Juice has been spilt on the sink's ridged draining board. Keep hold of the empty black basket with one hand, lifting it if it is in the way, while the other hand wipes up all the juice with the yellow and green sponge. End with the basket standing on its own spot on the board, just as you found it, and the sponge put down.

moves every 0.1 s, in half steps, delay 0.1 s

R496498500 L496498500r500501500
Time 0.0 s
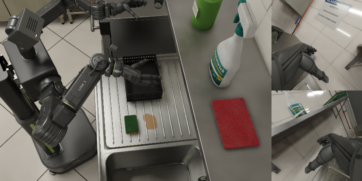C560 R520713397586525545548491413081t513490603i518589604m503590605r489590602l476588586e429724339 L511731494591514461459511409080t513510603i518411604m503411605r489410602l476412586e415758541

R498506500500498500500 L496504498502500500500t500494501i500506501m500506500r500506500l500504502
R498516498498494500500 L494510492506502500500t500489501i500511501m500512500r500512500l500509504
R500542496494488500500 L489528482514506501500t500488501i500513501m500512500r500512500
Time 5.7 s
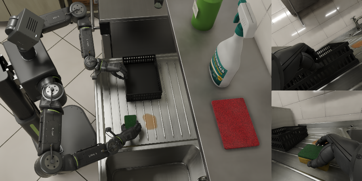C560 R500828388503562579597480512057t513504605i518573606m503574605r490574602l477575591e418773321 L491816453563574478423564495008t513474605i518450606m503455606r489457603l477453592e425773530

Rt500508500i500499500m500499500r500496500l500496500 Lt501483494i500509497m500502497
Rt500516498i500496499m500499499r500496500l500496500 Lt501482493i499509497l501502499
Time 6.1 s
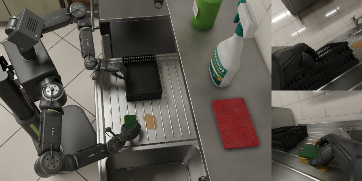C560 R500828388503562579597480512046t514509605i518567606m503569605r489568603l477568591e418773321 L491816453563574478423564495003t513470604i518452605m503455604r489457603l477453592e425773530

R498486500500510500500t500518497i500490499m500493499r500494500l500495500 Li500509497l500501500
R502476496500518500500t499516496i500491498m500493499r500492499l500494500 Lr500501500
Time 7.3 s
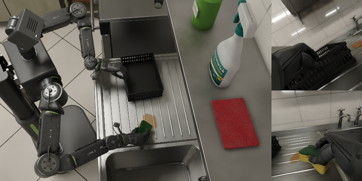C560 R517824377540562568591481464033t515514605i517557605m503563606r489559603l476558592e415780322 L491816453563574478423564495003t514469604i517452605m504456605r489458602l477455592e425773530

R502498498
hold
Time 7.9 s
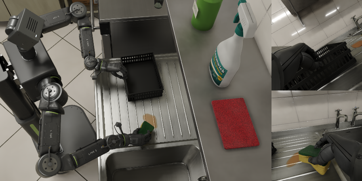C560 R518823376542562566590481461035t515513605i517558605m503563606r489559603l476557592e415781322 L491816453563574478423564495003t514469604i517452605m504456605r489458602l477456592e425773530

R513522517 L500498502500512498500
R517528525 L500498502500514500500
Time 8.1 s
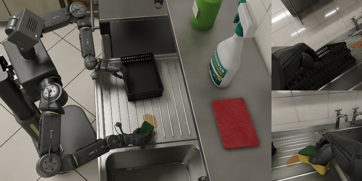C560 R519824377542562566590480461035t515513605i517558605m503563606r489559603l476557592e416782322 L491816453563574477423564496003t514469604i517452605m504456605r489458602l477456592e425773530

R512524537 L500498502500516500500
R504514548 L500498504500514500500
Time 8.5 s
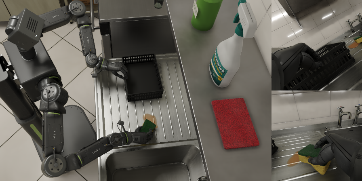C560 R521828382542562566590480461035t515512605i517558605m503563606r489559603l477557592e420786323 L492816453561574472423564502003t514469604i517452605m504456605r489458602l477456592e423773533

R491500562500500500500 Lt499485494l500501500
R491500562r500499500 L498498500
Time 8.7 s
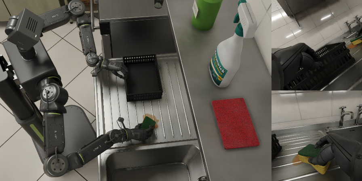C560 R521828386542562566590480461035t515512605i517558605m503563606r489560603l477557592e422788324 L492816453560574471423564504003t514469604i517452605m504456605r489458602l477456592e423773534

R489500563e536510508
R489500563
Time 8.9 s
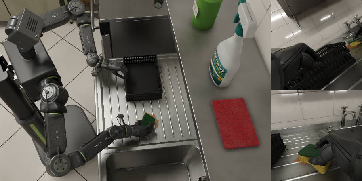C560 R520828392543562566590480461035t515512605i517558605m503563606r489560603l477558592e425790325 L492816453560574470423564505003t513469604i517452605m504456605r489458602l477457592e423773534

R489500563
R491500562e562476509
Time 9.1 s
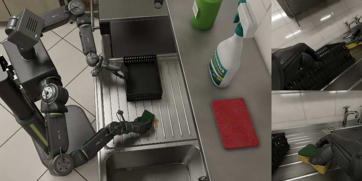C560 R520828395543562566590480461035t515512605i517558605m503563606r489561603l477558592e427790325 L492816453560574470423564505003t513469604i517452605m504456605r489458602l477457592e423773534

R502500546e568458509
R517500525e564450507
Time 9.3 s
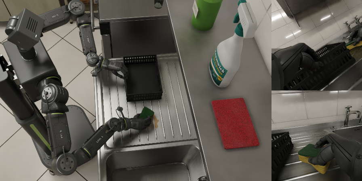C560 R519828400543562566590480461036t515512605i517558605m503563606r489561603l477558592e431790326 L492816453560574470423564505003t513469604i517452605m504456605r489458602l477457592e423773534

R532498499e548458508
R541498480e532466505
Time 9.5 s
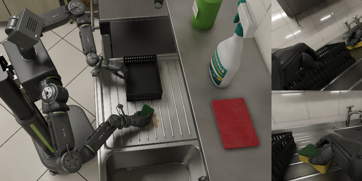C560 R520828403543562566590480461036t515512605i517558605m503563606r489561603l477558592e436786326 L492816453560574470423564505003t513469604i517452605m504456605r489458602l477457592e423773534

R543500468e520476503
R544500462
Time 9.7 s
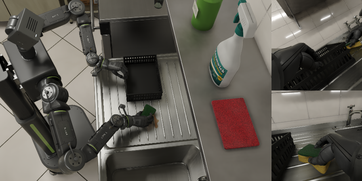C560 R523828402542562566590480461036t515512605i517558605m503563606r489561603l477558592e439783327 L492816453560574470423564505003t513469604i517452605m504456605r489458602l477457592e423773534

R540500458
R538498454
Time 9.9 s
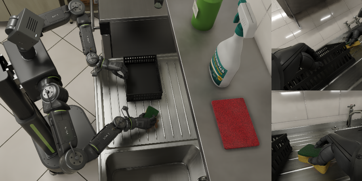C560 R527828400542562566590480461036t515512605i517558605m503563606r489561603l477558592e440782327 L492816453560574470423564505003t513469604i517452605m504456605r489458602l477457592e423773534

R530498449
R521498443
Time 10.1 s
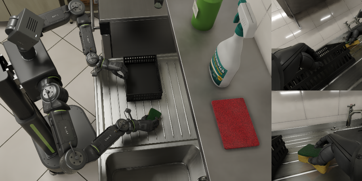C560 R530828396542562566590480461036t515512605i517558605m503563606r489561603l477558592e440781327 L492816453560574470423564505003t513469604i517452605m504456605r489458602l477457592e423773534

R513498441 Lt498485494
R507500440
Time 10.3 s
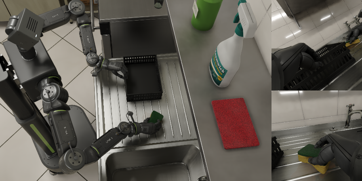C560 R532828392542562566590480461036t515512605i517558605m503563606r489561603l477558592e439781326 L492816453560574470423564505003t513469604i517452605m504456605r489458602l477457592e423773534

R501492440
R497484444
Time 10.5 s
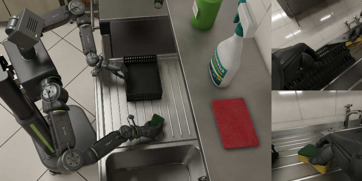C560 R533828388542562566590480461036t515512605i517558605m503563606r489561603l477558592e437781326 L492816453560574470423564505003t513469604i517452605m504456605r489458602l477457592e423773534

R480472457500496500500
R463464474500488500500
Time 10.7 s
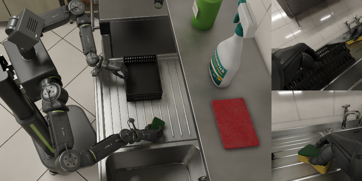C560 R533828383542562566590480461036t515512605i517558605m503563606r489561603l477558592e434781325 L492816453560574470423564505003t513469604i517452605m504456605r489458602l477457592e423773534

R438466493500476498500
R418476512500466498500
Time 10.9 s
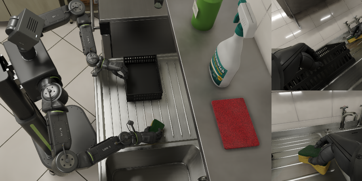C560 R531825380541562567591481463036t515512605i517558605m503563606r489561603l477558592e431779324 L492816453560574470423564505003t513469604i517452605m504456605r489458602l477457592e423773534

R407486522500458498500
R401494529500452500500
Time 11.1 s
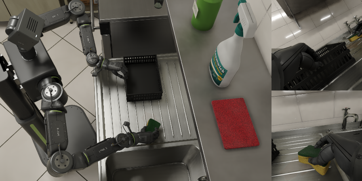C560 R526823380536562570593480470036t515512605i517558605m503563606r489561603l477558592e427776323 L492816453560574470423564505003t513469604i517452605m504456605r489458602l477457592e423773534

R401496531500450500500 Lt498485495m499502499l502501499
R401498531500450500500
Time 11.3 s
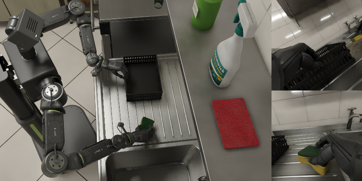C560 R518823382527562574596480481036t515512605i517558605m503563606r489561603l477558592e422774322 L492816453560574470423564505003t513469604i517452605m504456605r489458602l477457592e423773534

R413506528500456500500
R431514521502466500500
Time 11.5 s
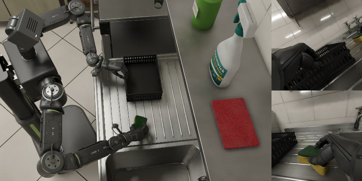C560 R510823385517562577598480494036t515512605i517558605m503563606r489561603l477558592e419772321 L492816453560574470423564505003t513469604i517452605m503456605r489458602l478457592e423773534

R455524516502476500500 Lt498485494i500512495l500500499
R474530509
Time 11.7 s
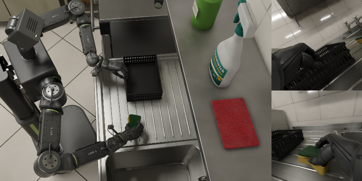C560 R504823387509562578598480505036t515512605i517558605m503563606r489561603l477558592e417772321 L492816453560574470423564505003t513469604i517451605m503456605r489458602l478457592e423773534

R486526505
Ll500499500
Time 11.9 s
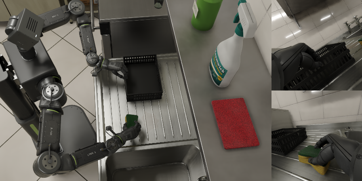C560 R501826388505561579597480509036t515512605i517558605m503563606r489561603l477558592e416773321 L492816453560574470423564505003t513469604i517451605m503456605r489458602l477456591e423773534

hold
hold
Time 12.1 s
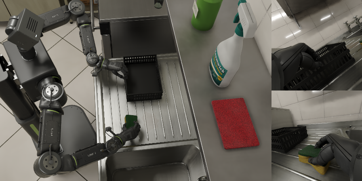C560 R501828388505561579597480510036t515512605i517558605m503563606r489561603l477558592e416774321 L492816453560574470423564505003t513469604i517451605m503456605r489458602l477456591e423773534

hold
Rm500497499 Lt498487495i500510496
